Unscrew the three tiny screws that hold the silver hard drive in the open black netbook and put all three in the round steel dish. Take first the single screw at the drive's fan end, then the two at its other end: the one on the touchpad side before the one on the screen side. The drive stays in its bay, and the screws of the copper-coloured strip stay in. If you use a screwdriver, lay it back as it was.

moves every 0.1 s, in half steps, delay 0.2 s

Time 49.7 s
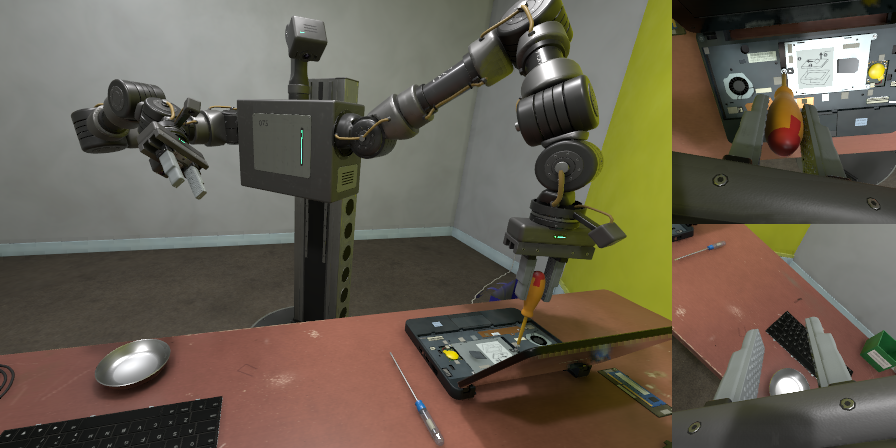C519 R442531374555546430459443429037e350514451 L586567363501600500400501497027e589458413

L500506500499378502500
L499506502499378502500
L497506501500380500500
L498508499499380502500
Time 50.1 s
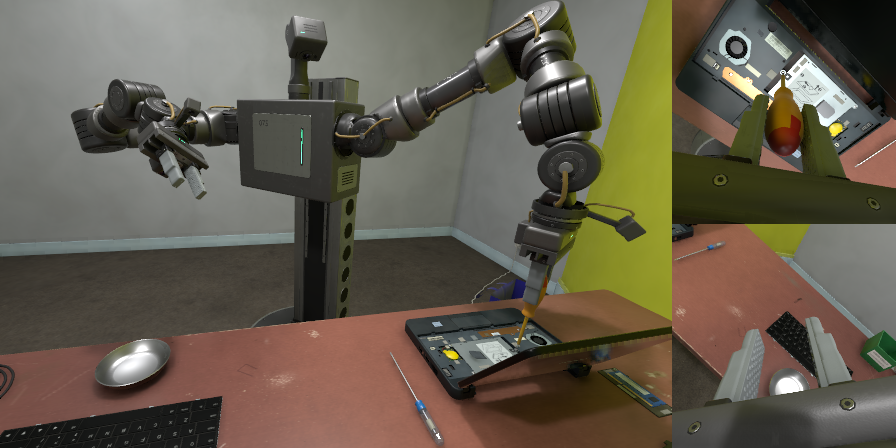C519 R442531374555546430459443429037e350514451 L587567363501600500435500424027e593461414

L498506499499378502500
L498506499498378503500
L498508499499378502500
L499506497499378502500
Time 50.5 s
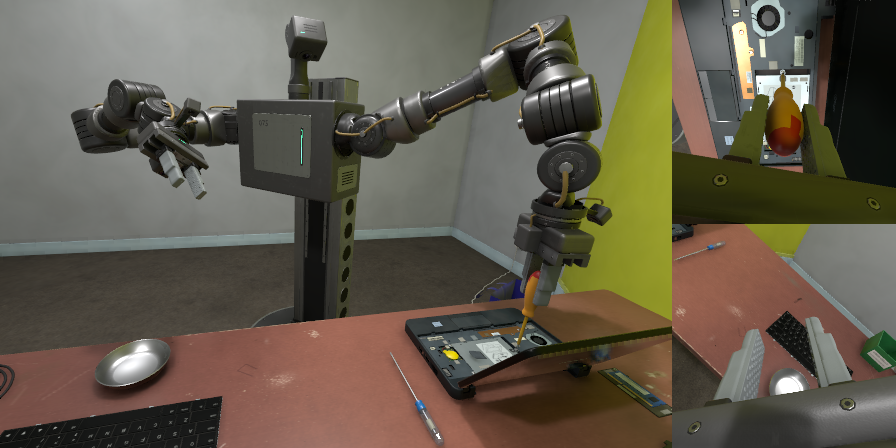C519 R442531374555546430459443429037e350514451 L587567363501600500511500401027e597466416

L499506497499380502500
L499506497497380501500e515522506
L498506499498380499500
L500506500498378499500
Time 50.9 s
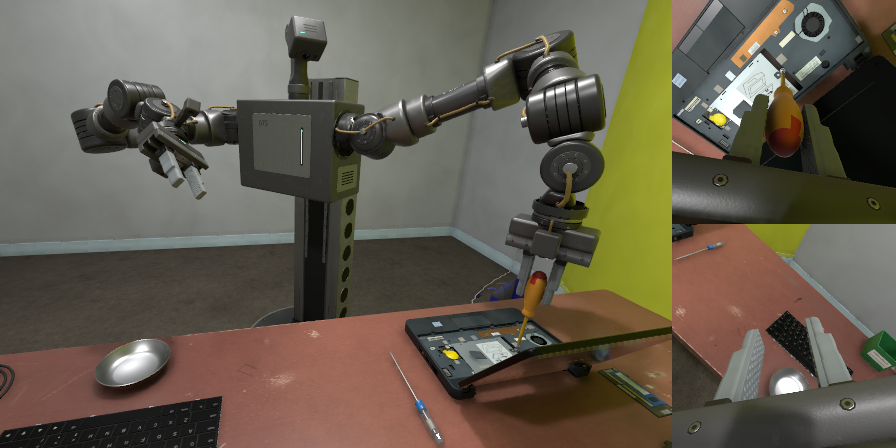C519 R442531374555546430459443429037e350514451 L587567363500600501580501440027e601471417

L498506499498378499500
L498506499499386502500
L500506500499424502500
L500506500
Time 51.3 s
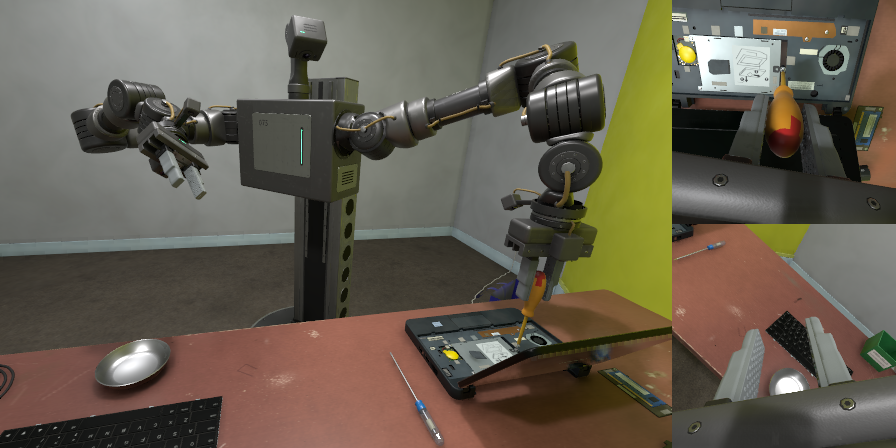C519 R442531374555546430459443429037e350514451 L587567363501600500598499518027e603475418

hold
hold
hold
hold
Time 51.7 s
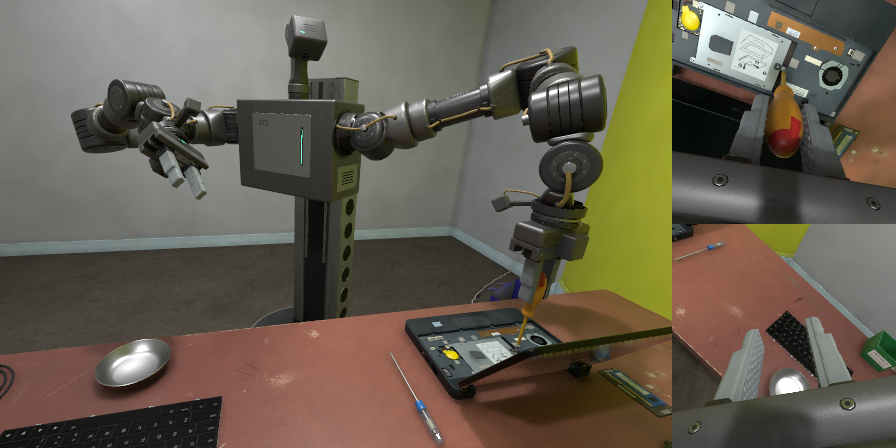C519 R442531374555546430459443429037e350514451 L587567363500600500592500540027e604477418

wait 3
L500504500
L500500500500506500500
L500500500500544500500
L500500500500586500500
L500500500500612500500
